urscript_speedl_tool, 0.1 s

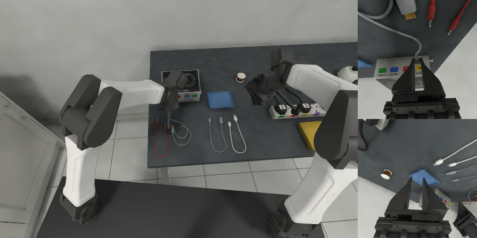R 328 576 465, -18 88 44, -73 18 -66, 24. L -38 642 480, -2 80 61, -100 2 -5, 14. Camera 693, 0 84 55, 100 0 0

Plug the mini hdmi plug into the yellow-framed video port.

speedl(in_tool([0.000, 0.000, 0.000, 0.00, 0.00, 0.00]), a=5) # right
rq_move(173) # right
speedl(in_tool([-0.041, 0.004, 0.036, -0.02, -0.04, -0.03]), a=5) # left
rq_move(242) # left
